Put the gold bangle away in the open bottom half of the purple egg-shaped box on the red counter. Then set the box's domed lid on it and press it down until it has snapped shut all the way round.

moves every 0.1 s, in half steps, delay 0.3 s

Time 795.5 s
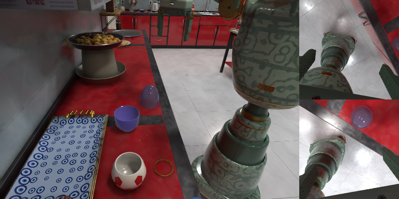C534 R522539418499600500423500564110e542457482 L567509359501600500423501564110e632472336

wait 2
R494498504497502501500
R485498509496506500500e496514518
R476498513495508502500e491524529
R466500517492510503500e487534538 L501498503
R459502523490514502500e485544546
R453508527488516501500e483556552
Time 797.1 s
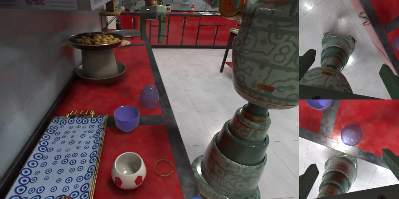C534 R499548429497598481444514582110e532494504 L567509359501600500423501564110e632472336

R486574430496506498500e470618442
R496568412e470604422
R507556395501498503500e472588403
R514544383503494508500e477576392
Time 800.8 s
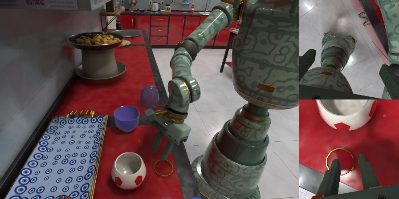C534 R508611333474594479435499576030e539552415 L567509359501600500423501564110e632472336

hold
hold
R502500501500504500494
R500504504498510499500
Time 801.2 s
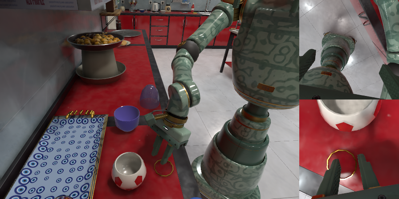C534 R508611333473594478435499576030e539552414 L567509359501600500423501564110e632472336

R499508506498514499500
R499508506500514500500
R502508505500514500500
R502506505500514500500
R499506506500514500500
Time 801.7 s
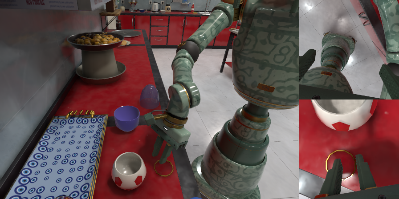C534 R508613334472594480441500581024e540552414 L567509359501600500423501564110e632472336

R499506506500514500500
R501508507500514500500
R502508505500514500500
R500508504500510500500
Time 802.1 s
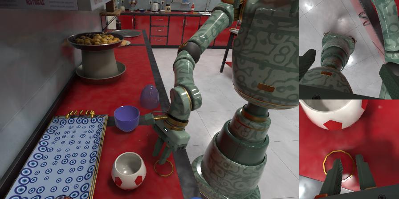C534 R508614335470594483450500587024e541553414 L567509359501600500423501564110e632472336

R499508502
R500508500
R502510501
R502510501
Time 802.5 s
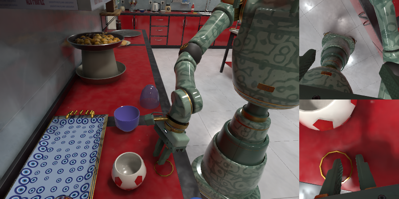C534 R508617336469594485458500591024e542554413 L567509359501600500423501564110e632472336

R500510500
R500510500
R500500500
hold
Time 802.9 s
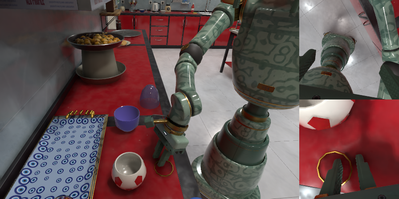C534 R508618336469594485458500591025e543554412 L567509359501600500423501564110e632472336

hold
hold
hold
hold
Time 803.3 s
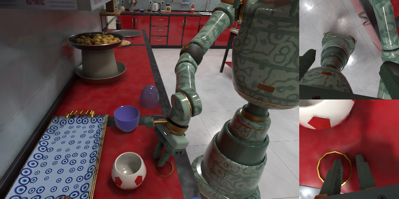C534 R508618336469594486458500591024e543554412 L567509359501600500423501564110e632472336

hold
R500502500498502499476
hold
hold
hold
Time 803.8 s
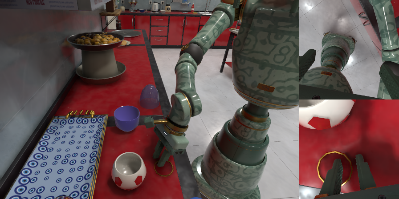C534 R508618336469594485458500591024e543554413 L567509359501600500423501564110e632472336

hold
hold
R496478509504496502500
R488452516507494503500
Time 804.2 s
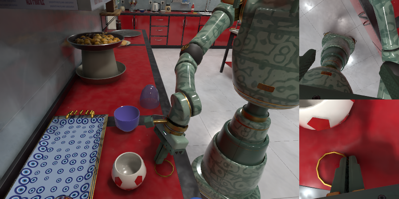C534 R508618336469594485458501591003e543554412 L567509359501600500423501564110e632472336

R480424524510492507500
R476406533514490509500
R466406546517488510500
R453418558521486512500
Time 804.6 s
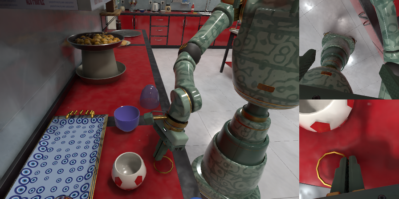C534 R506612338468594487456497590003e539553416 L567509359501600500423501564110e632472336

R441442572522484515500e460476543
R433464584524482515500
R429482591525482514500
R428494590523484513500
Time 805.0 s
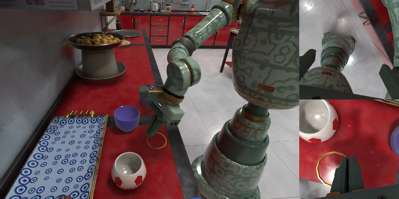C534 R498593348461592495448482583003e531548423 L567509359501600500423501564110e632472336

R429498586522484515500
R436498581520484514500
R450496565516488509500
R464498545510492507500
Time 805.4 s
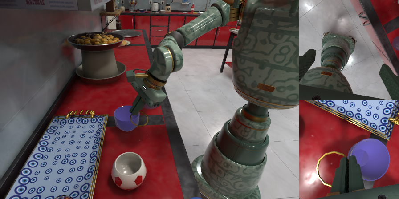C534 R483590367452587505440463571003e525546436 L567509359501600500423501564110e632472336

R483498523506496505500
hold
hold
R501500498
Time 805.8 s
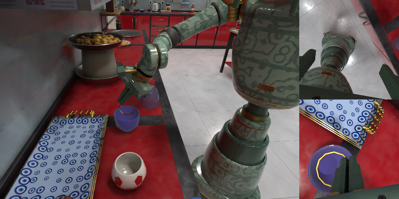C534 R473589380445583509438452562003e522545444 L567509359501600500423501564110e632472336

hold
R502502501
R504518500498500499500
R504536500
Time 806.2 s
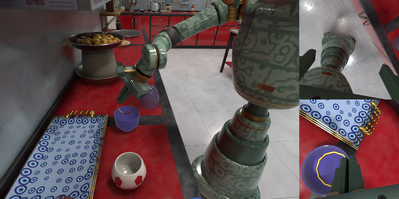C534 R472590380445583510438451561003e522545444 L567509359501600500423501564110e632472336

R504548500
R504550500
R502550501
R502550501498500499500
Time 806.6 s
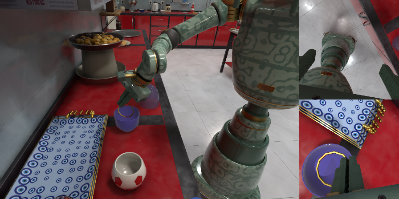C534 R473596380445583509438452561003e523548444 L567509359501600500423501564110e632472336

R502546501
R502534501500500500510
R502518501
hold
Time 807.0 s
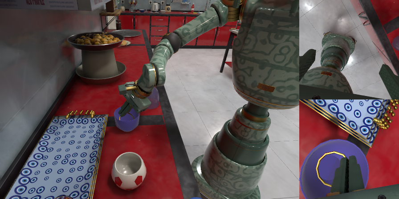C534 R473607380445583509438452562003e526551443 L567509359501600500423501564110e632472336

R501500498
hold
hold
hold
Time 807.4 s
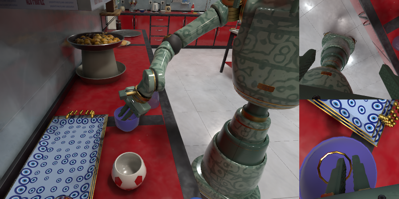C534 R473610380445583509438452561013e526552442 L567509359501600500423501564110e632472336

hold
hold
R501496503
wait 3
R503474499e491486505
